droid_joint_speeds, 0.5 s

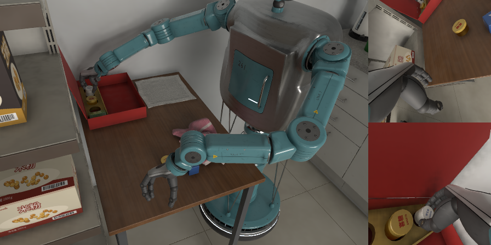R joints 59 51 -64 60 23 -63 85, 585 -568 65, 8 -15 -98, 49 -85 17, 32, tips 15 21 124, 21 69 125, 4 69 125. L joints 75 30 -73 68 70 -56 -37, 636 188 114, 22 30 -93, -42 89 18, 57, tips 15 -11 124, 21 -82 125, 4 -82 125. Torso joints 318. Base. Camera 889 636 827, -46 -63 -63, -83 56 4

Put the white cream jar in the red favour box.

[-0.02, -0.03, 0.00, -0.03, -0.02, 0.02, 0.03, 0.82, 0.000, 0.000, 0.000, 0.000, 0.000, 0.000, 0.000, 0.000, 0.000, 0.00, 0.00, 0.00, 0.00, 0.00, 0.00, 0.00, 0.41, 0.000, 0.000, 0.000, 0.000, 0.000, 0.000, 0.000, 0.000, 0.000, 0.000, 0.000, 0.000, 0.000]
